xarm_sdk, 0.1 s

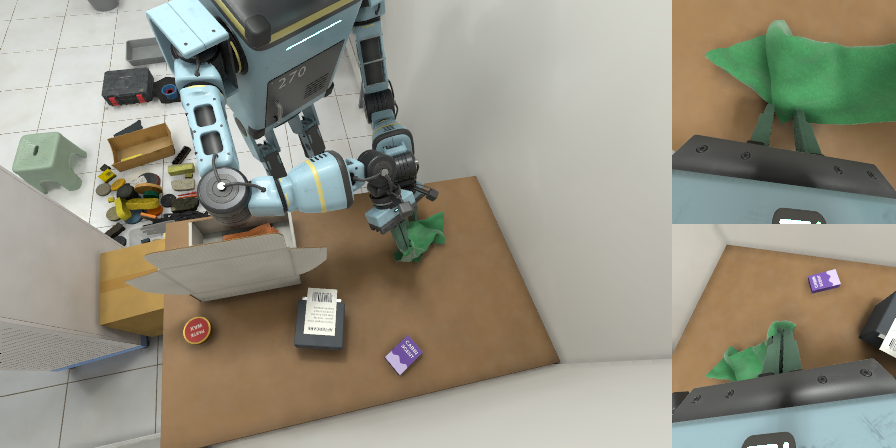R 615 -130 185, 67 -5 -74, -5 -100 2, 2. L 556 20 19, 45 1 -89, 1 -100 -1, 27. Base. Camera 699 -468 901, -29 32 -90, 67 74 4
right.set_servo_cartesian([614.9, -129.7, 185.4, 178.6, -42.2, -2.1])
right.set_gripper_position(15)
left.set_servo_cartesian([556.1, 19.8, 18.6, -179.5, -26.6, 0.5])
left.set_gripper_position(209)
base.move(0.0, 0.0, 0.0)

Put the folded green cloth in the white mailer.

right.set_servo_cartesian([614.9, -129.9, 185.3, 178.5, -42.2, -2.2])
right.set_gripper_position(0)
left.set_servo_cartesian([556.2, 19.6, 17.8, -179.5, -26.6, 0.5])
base.move(0.0, 0.1, 0.0)
